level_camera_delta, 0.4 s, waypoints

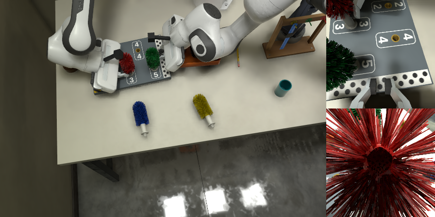R -194 961 536, 84 54 -2, -3 0 -100, 17. L -58 972 614, -62 79 -4, -7 0 100, 14. Camera 1013, -5 93 37, 100 6 0

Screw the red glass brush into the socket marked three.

R503500507500559500498 L501507499500500499500
